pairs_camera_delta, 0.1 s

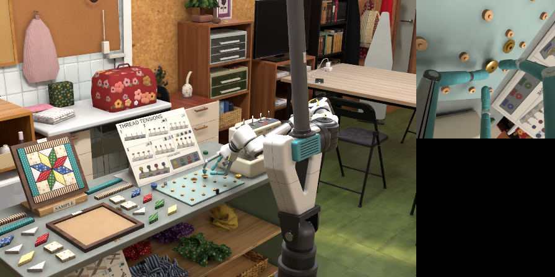R 14 158 2374, -49 59 65, -57 -77 28, 28, tips 0 -1 194, 26 15 200, -26 15 199. Base. Camera 1717, 1 -95 -32

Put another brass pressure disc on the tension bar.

grip=+1 thumb thumb_x=+0 thumb_y=+5 thumb_z=-1 index index_x=+0 index_y=+0 index_z=+0 middle middle_x=+0 middle_y=+0 middle_z=+0 | base forward=+0 left=+0 turn_left=+0.0
